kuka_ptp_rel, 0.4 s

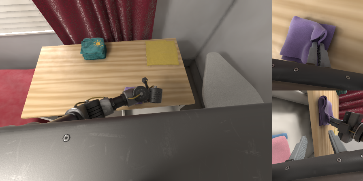R joints -9 22 -99 102 83 -11 -85, 213 -83 906, 88 22 -41, 39 13 91, 53. L joints 27 -8 -74 75 -27 -102 97, 403 -53 886, 41 31 -86, 7 -95 -31, 5. Torso joints 944. Base. Camera 109 -6 1616, 40 -4 -91, -9 -100 0

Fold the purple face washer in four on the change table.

R: PTP_REL {A1 -0.02, A2 -0.05, A3 0.00, A4 -0.02, A5 0.02, A6 0.01, A7 -0.06}
L: PTP_REL {A1 0.10, A2 0.65, A3 -0.42, A4 1.10, A5 0.37, A6 2.26, A7 0.67}
L: GRIP(21.8)
